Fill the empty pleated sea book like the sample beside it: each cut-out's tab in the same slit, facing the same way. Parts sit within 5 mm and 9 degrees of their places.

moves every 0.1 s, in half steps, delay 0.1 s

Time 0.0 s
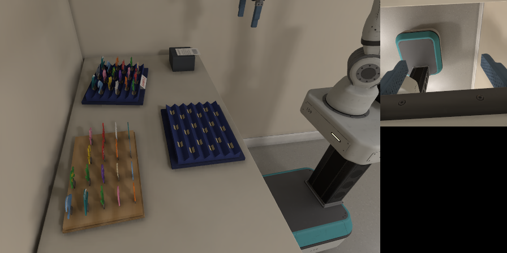C541 R557573491500600499476500597110e636490450

hold
B502500504
B506500515
B512500533
R497502497 B518501552
R497500497 B523501571
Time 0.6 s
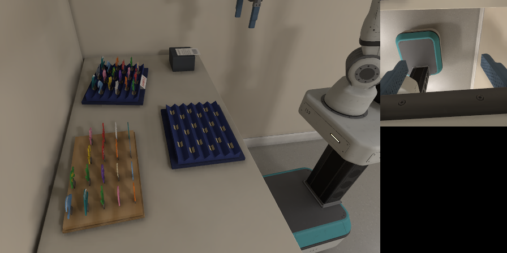C541 R553573486499600499473500596110e634490449

R497500497 B527502585
R499500498 B529503597
R500500497 B531503603
B529503602
B527505598
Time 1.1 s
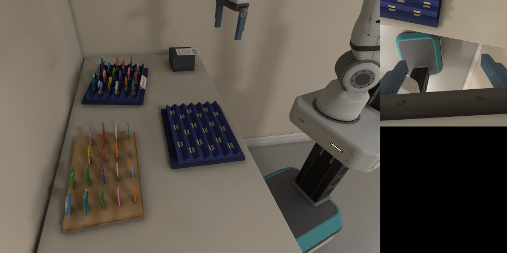C541 R533573454500600499452500588110e621490437

B524507586
B519507571
B512509549
B506510524
R501500504 B503512504
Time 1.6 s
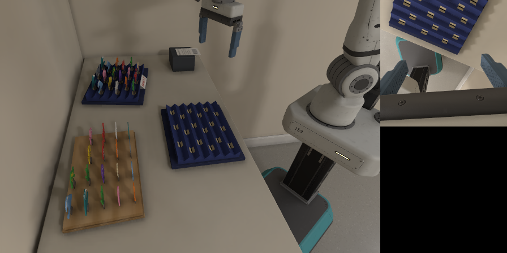C541 R523573424500600500434500575110e612490424

B507512488
R500500503 B513512470
B519511447
R498500501 B523510421
B527509399
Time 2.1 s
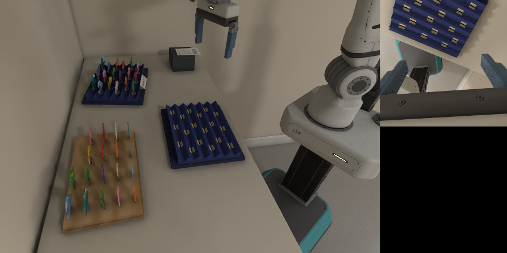C541 R519573424500600499436500577110e609490422

R500500503 B530507382
R497502503500502500500 B531506370
B531505365
B531502365
B531500373
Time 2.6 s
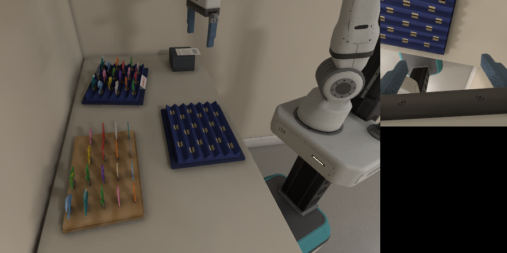C541 R511573444499600500456500590110e598490421

B525501388
B519501406
B515497434
R494504502 B508497459
R500500497500498500500
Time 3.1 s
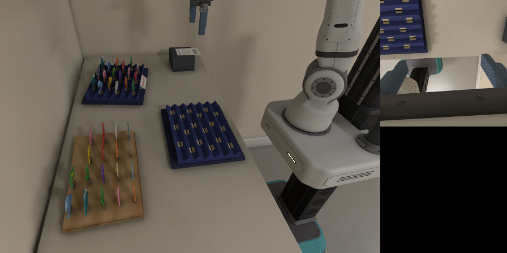C541 R509573467500600499478501598110e589490424

hold
R496500498
hold
hold
hold
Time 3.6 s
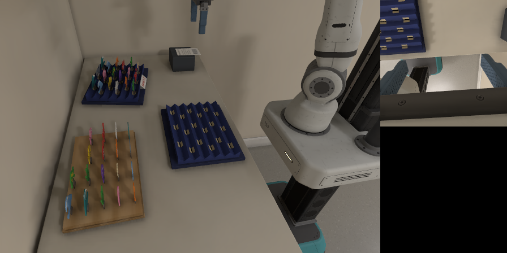C541 R510573468499600499479500598110e588490425

R501500502
hold
hold
hold
R492506484500500500460 B500500500
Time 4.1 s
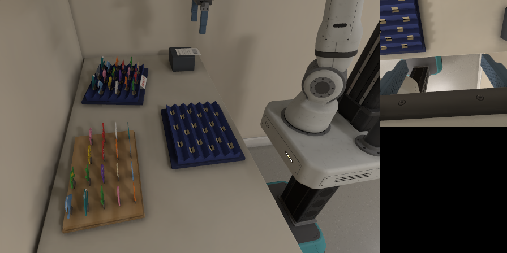C541 R511573468499600500479500598110e588490425

R481512464500502500460
R468522439500508500460
R458528418500514500460
R454532406500522500460
R451532403500530500460
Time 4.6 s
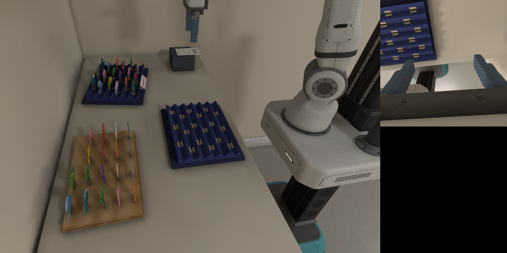C541 R504578454500600500486500599084e586490423

R450534404498536501460
R450534404498538501460
R451534403498538501460
R451534403500538500463
R451534403500538500500
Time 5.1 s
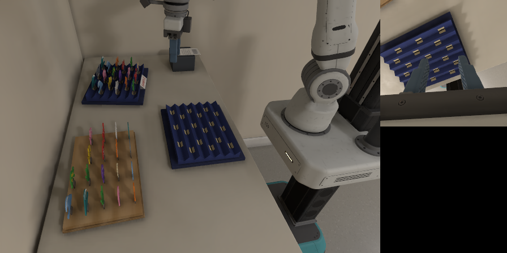C541 R491586430500600500518500598039e577492419

R450534404500538503500
R452534404500538503500
R452532404498538501500
R451534403498538501500
R450534404498538501500
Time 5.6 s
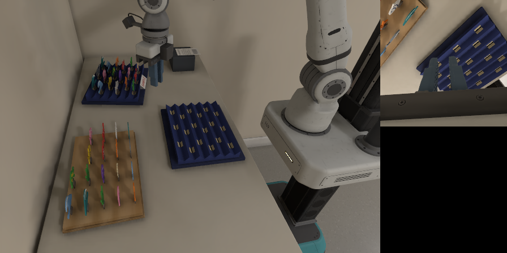C541 R479595405500600500550500587016e564497412

R452534404500536500500
R452532404500536500500
R452534404498538501500
R451534406498538501500
R451534406498538501500
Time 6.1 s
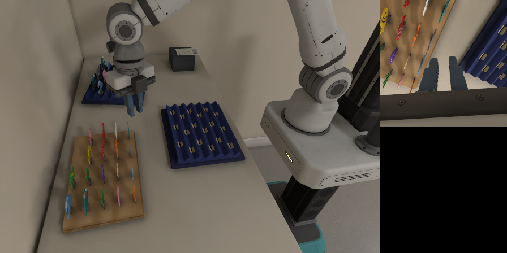C541 R467603381500600501575500566016e550506402

R451534403498538501500
R452534404498538501500
R452534404498538501500
R452534404498536501500
R452534404498532501500
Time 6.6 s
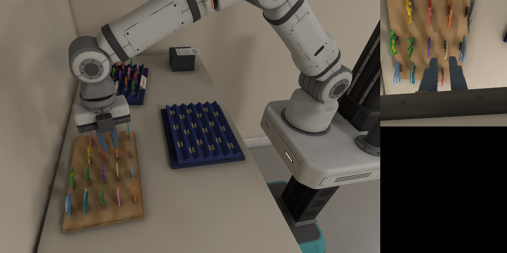C541 R454612357500600500593500537016e536520389

R454532406500524500500
R456532412500514500500
R464526428500508503500
R475518451
R488506476
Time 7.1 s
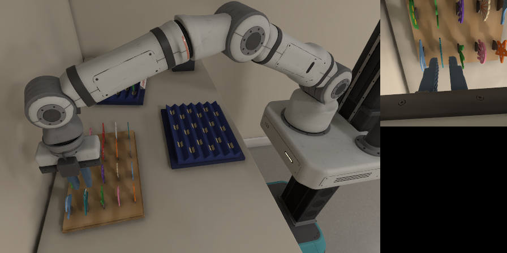C541 R443620335500600500597500522016e526542375

R496502493
hold
hold
R500500500
R500502500
R503514503
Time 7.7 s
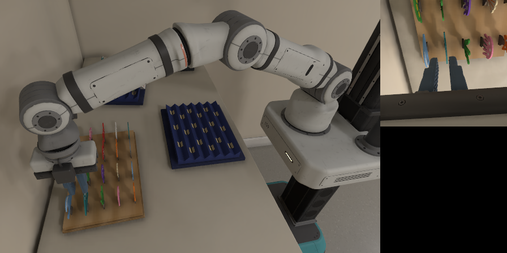C541 R442620333500600500597500522016e524546373

R505528506
R505544506
R503552503
R501546502
R501534502
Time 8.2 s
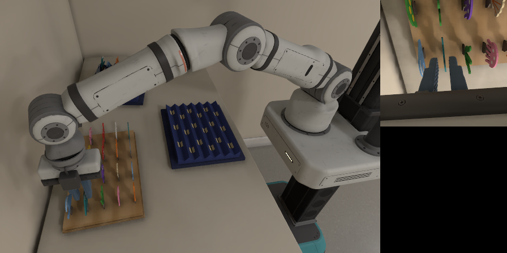C541 R443628334500600500597500522016e524547373

R500514500
hold
hold
R501500502500500500484
hold
hold
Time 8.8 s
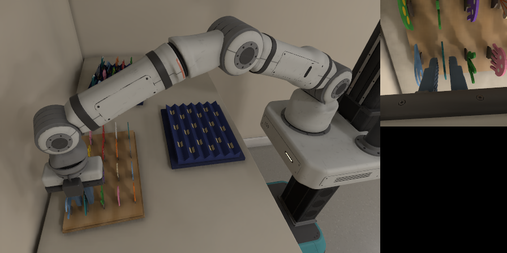C541 R443633334500600500597500522016e523549373

hold
hold
hold
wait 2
R502486499
R502468499
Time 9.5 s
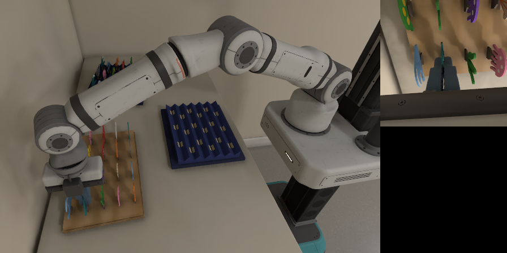C541 R443633334499600500597501522002e523549373

R503440500
R505420506
R518410519
R534416535
R553436555
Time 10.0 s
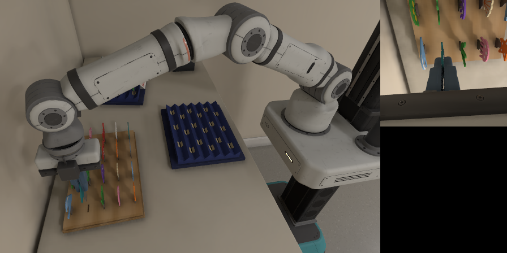C541 R445618335499600500597501522002e526541375

R567460569500500497500
R576484577
R578496579
R578504579500502500500
R578504579
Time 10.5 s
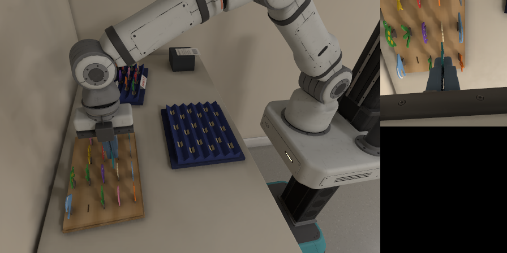C541 R461609352500600500597500522002e540517386

R579504580502502499500
R579504580502502499500
R578506579
R578506579502502499500
R576504577502502499500
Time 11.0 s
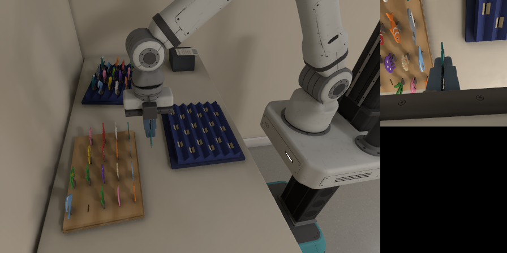C541 R481611373500600500598500520002e555503398

R572504575
R557502560
R540502542
R519502520
hold
